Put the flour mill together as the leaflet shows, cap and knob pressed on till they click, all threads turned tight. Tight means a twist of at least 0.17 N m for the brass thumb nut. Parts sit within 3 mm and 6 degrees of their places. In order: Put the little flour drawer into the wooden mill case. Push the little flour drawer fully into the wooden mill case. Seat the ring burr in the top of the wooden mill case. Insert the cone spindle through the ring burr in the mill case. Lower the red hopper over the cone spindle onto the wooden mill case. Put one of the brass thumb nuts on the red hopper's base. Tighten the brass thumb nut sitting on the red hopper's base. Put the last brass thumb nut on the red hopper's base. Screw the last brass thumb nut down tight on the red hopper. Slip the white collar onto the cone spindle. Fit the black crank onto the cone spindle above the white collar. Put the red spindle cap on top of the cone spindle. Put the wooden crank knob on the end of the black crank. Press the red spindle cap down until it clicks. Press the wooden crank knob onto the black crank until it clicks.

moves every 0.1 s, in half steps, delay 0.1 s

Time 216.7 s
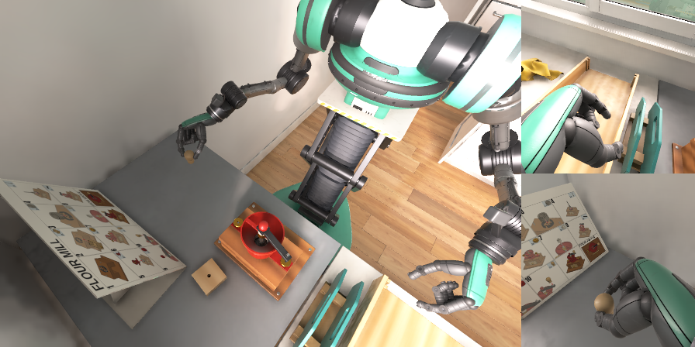C556 R454654369486573434402498519013t515526624i515564625m507545563r490542557l478541551e536646460 L589638273429570501502501600024t515480624i515426625m506457574r490460566l478461560e675634359

R562448428502484500500e480508459
R562450428502486500500e481508453
R562450428502486500500
R562448428502484500500e475504443
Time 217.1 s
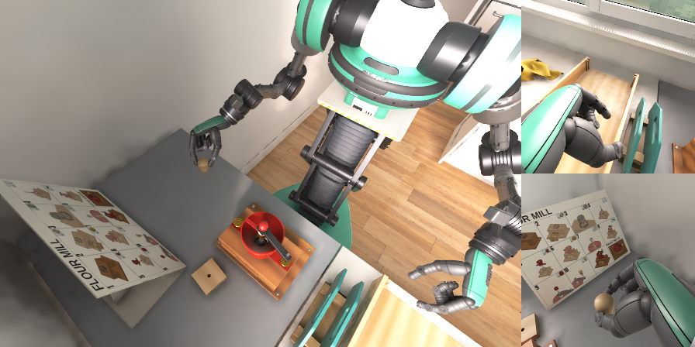C556 R468643353492575434400496508013t515526624i515564625m507545563r489542556l478541551e532648452 L589638273429570501502501600024t515480624i515426625m506457574r490460566l478461560e675634359

R562448428502484500500e459498448
R562450428502484502500e453494445
R562454428502484502500e466494434
R564456426502484500500e464488432
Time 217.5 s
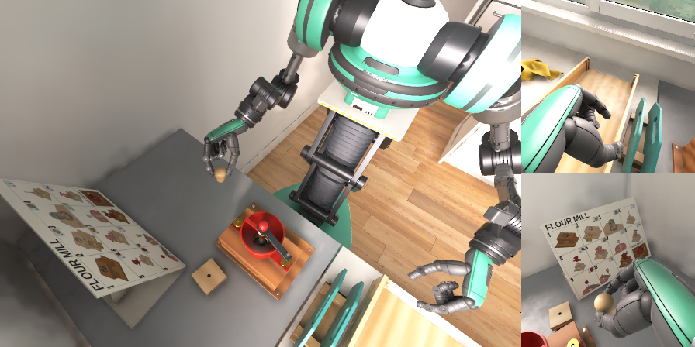C556 R482632338498576435400495497013t515526624i515564625m507545563r489542556l478541551e525647440 L589638273429570501502501600024t515480624i515426625m506457574r490460566l478461560e675634359

R564458424502484500500e460482432
R566464424502484500500e458476432
R568472422502484500500e462474432
R570478422500484500500e462468436
